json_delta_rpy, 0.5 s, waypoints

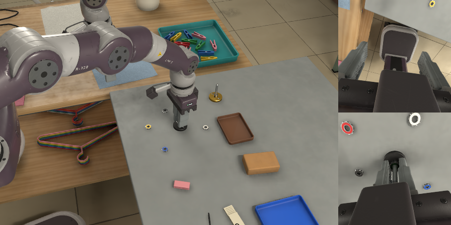R 574 -31 28, -1 0 -100, 1 -100 0, 17. L 400 106 195, 0 0 -100, 0 -100 0, 94. Camera 199 -712 850, 31 63 -71, 90 -44 1

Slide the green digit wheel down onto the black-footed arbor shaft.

{"right": {"position": {"x": 0.4, "y": -0.1, "z": 0.5}, "rotation": {"roll": 0.0, "pitch": -0.3, "yaw": -0.4}, "grip": 0.43}, "left": {"position": {"x": 0.0, "y": -0.7, "z": 0.1}}}
